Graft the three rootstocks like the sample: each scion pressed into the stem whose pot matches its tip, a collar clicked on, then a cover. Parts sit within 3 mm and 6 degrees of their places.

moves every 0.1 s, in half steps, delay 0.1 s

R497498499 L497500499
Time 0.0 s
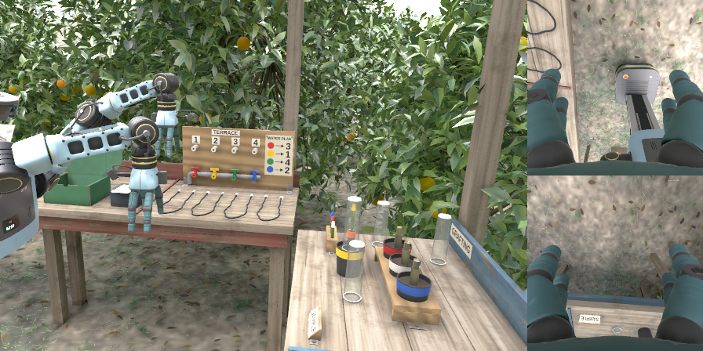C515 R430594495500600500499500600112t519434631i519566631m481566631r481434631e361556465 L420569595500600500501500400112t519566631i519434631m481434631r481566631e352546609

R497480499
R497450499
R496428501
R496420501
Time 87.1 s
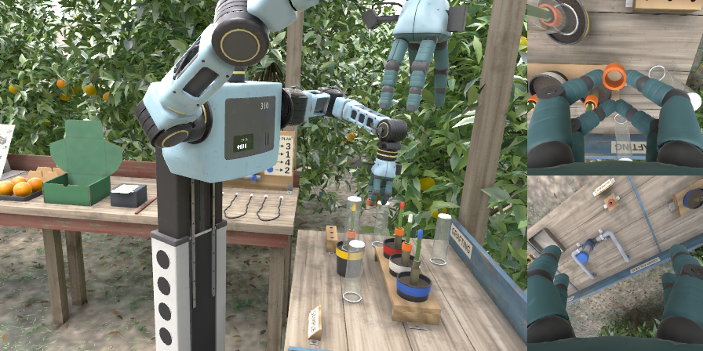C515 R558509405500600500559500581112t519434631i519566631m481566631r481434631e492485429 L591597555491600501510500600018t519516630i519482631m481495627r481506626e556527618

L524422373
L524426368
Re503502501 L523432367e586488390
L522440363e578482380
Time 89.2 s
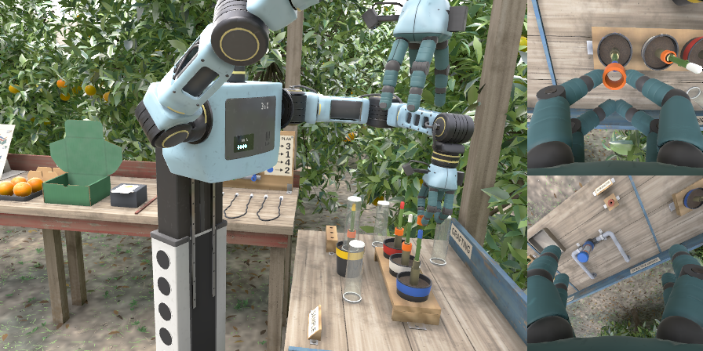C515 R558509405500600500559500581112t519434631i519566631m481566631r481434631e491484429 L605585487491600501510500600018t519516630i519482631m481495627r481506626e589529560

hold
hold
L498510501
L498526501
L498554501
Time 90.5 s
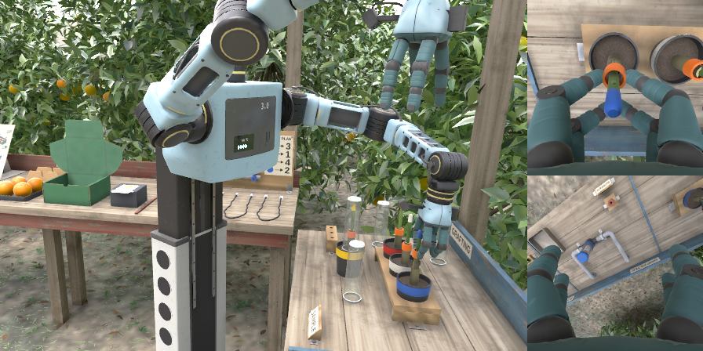C515 R558509405500600500559500581112t519434631i519566631m481566631r481434631e491484429 L605607487491600501510500600018t519516630i519482631m481495627r481506626e588537559

L498498501
hold
hold
hold
L498504501
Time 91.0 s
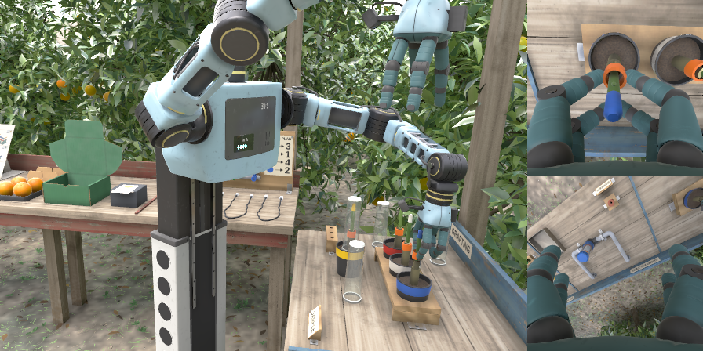C515 R558509405500600500559500581112t519434631i519566631m481566631r481434631e491484429 L605608487491600501510500600018t519517630i519482630m481495627r481506626e588538559

L496510500
L496518500501500502500
L497524499500500506500
L500528500501500515500
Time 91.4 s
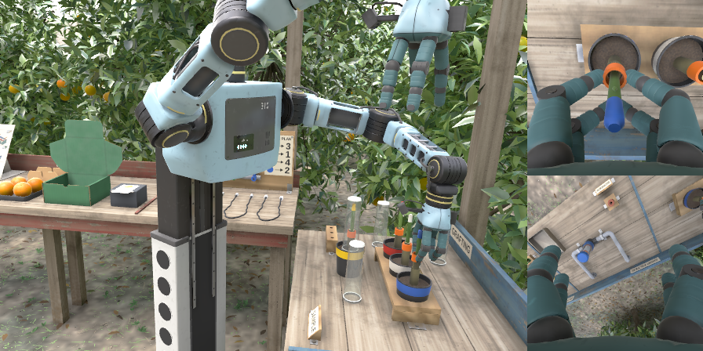C515 R558509405500600500559500581112t519434631i519566631m481566631r481434631e491484429 L605609487491600501510500600018t519517630i519482630m481495627r481506626e588538558

L500528500501500519500
L498522501
L498514501
L498508501501500502500
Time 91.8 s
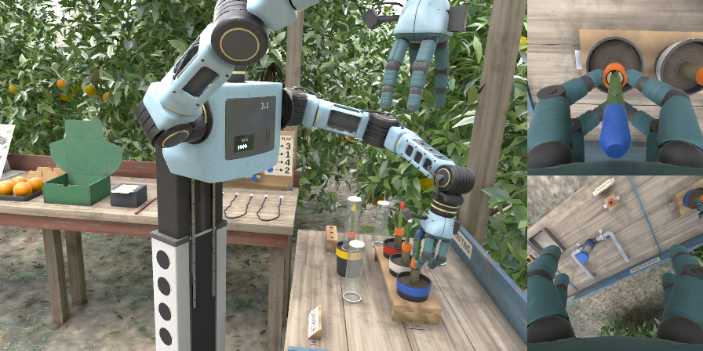C515 R558509405500600500559500581112t519434631i519566631m481566631r481434631e491484429 L605614487482598502510500600018t519517630i519483630m481495627r481506626e587541555

hold
hold
hold
L499500503t500487496i500521491m500510495r500490495
L499496503t500496499i500507498m500503499r500497499
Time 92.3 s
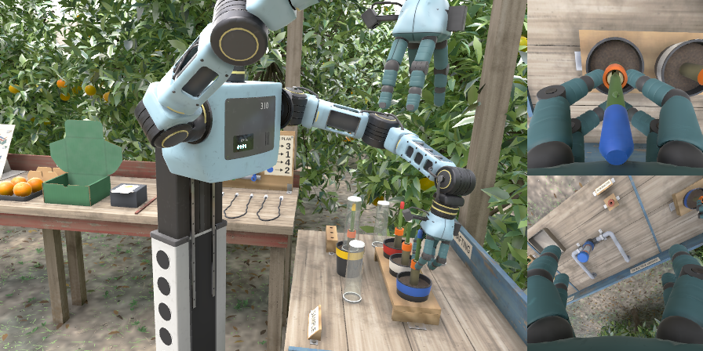C515 R557509405500600500559500581112t519434631i519566631m481566631r481434631e491484429 L605615487481598502510500600018t519517630i519483630m481495627r481506626e587542554

L497482503t500501500i500499500m500499500r500501500
L497468503t500503500i500497500m500497500r500503500
L497468503t500503500i500497500m500497500r500503500
hold
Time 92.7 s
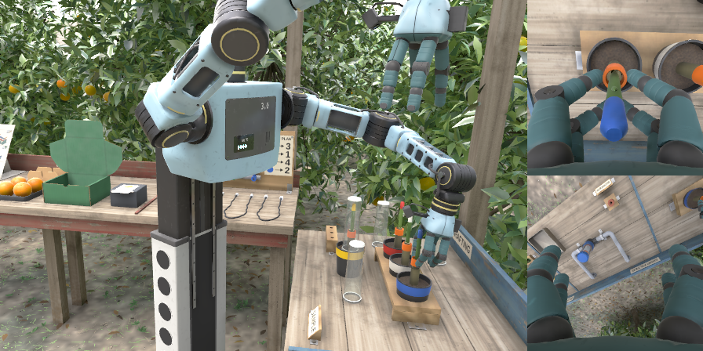C515 R558509405500600500559500581112t519434631i519566631m481566631r481434631e491484429 L605612487481598502510500600023t519519631i519480631m481493627r481508627e587541555

Lm500497501r500503501
Lm500491502r500507502
Lt500501500m500489503r500509503
Lm500490503r500509503
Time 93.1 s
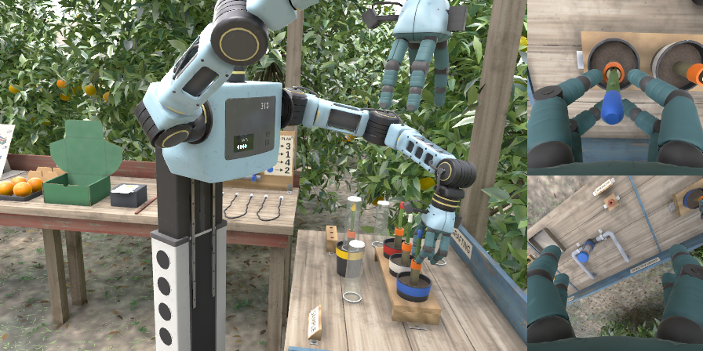C515 R558509405500600500559500581112t519434631i519566631m481566631r481434631e491484429 L605610487481598502510500600026t519521631i519479631m481488628r481513628e587540556

Lt500496500i500504500m500500502r500501502
L498500501m500502501r500499501
L498502501m500503501r500498501
L497504499t500495500i500504500m500503500r500497501
